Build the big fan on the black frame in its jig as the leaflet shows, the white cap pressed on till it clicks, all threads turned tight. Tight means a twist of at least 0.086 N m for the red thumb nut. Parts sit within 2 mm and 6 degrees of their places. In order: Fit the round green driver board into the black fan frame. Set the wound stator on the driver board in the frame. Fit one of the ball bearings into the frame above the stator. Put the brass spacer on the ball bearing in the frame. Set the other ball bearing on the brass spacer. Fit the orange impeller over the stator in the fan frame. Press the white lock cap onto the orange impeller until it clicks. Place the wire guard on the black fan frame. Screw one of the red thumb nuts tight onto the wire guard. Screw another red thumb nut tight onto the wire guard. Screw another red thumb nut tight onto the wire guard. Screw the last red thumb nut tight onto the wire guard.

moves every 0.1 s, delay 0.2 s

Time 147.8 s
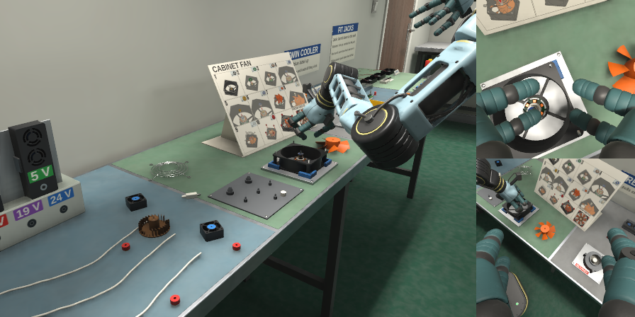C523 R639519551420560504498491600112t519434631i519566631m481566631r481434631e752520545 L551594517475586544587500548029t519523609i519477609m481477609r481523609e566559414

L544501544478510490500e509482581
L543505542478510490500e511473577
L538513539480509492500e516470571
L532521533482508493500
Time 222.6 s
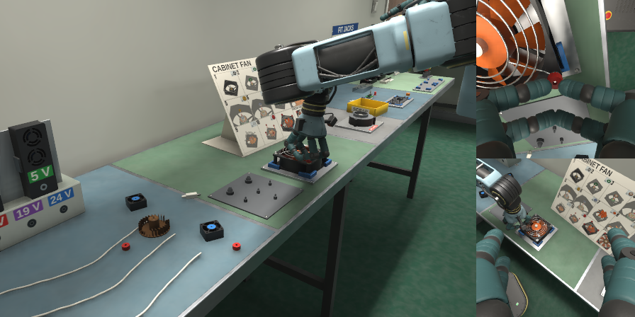C523 R607519522420560505499491600112t519434631i519566631m481566631r481434631e719520514 L543603483488599493553500415005t519510609i519488609m481495607r481505607e520533418

Lt500492494i500512491m500509493r500491493
Lt500497498i500504497m500503498r500497498
Lt500501500i500499500m500499500r500501500
Lt500503500i500496500m500497500r500503500
Lt500505500i500494500m500495500r500505500
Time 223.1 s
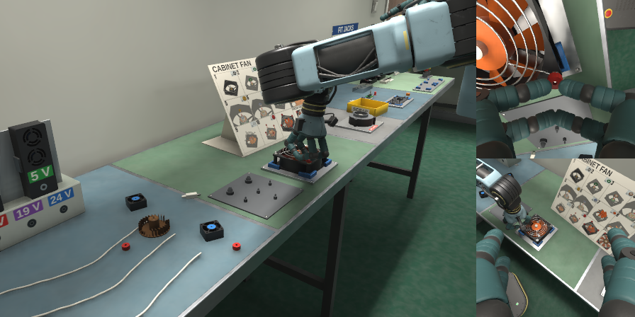C523 R606519522420560505499491600112t519434631i519566631m481566631r481434631e719520514 L543603483488599493552500415005t519510609i519489609m481494607r481505608e520533418

L500500498i500497500
L500500498t500502500m500495500r500506500
Lm500496501r500505501
Lm500496501
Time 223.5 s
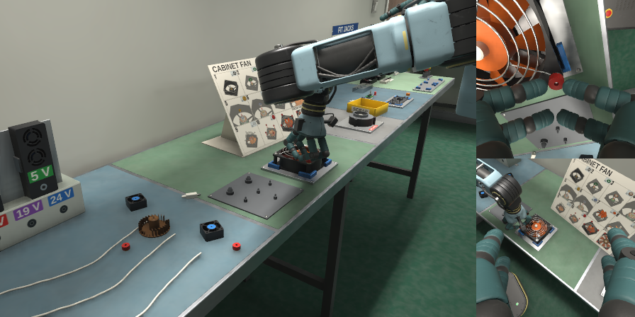C523 R606519522420560505499491600112t519434631i519566631m481566631r481434631e719520514 L543603484488599493552500414014t519515609i519484609m481490608r481510608e520533419

hold
hold
L500490499500497499500t500502500i500498500m500497500r500503500
L499481500500491497500
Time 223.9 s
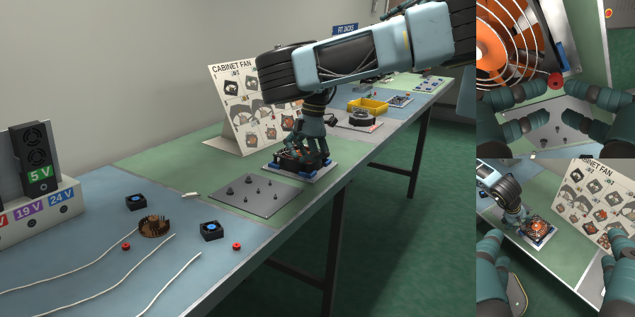C523 R606519522420560505499491600112t519434631i519566631m481566631r481434631e719520514 L543603483488599493552500414014t519515609i519485609m481486609r481514609e520533418

L497478501500479492500m500498500
L494481503500468486500
L491485504502459482500
L489487506505454481500
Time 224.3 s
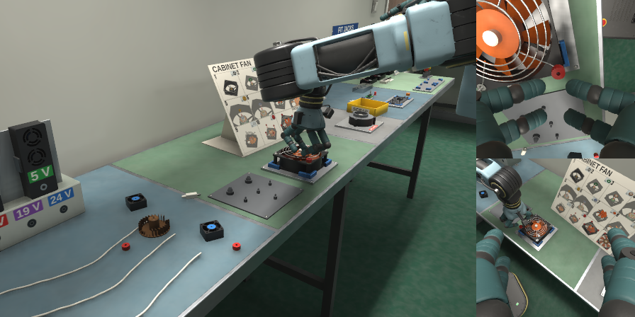C523 R607519522420560505499491600112t519434631i519566631m481566631r481434631e719520514 L543598484495599491564497423018t519517609i519483609m481483609r481517609e519531418

L487489506508452481500
L486491507510452482500
L486493507513452484500
L486495507515452486500
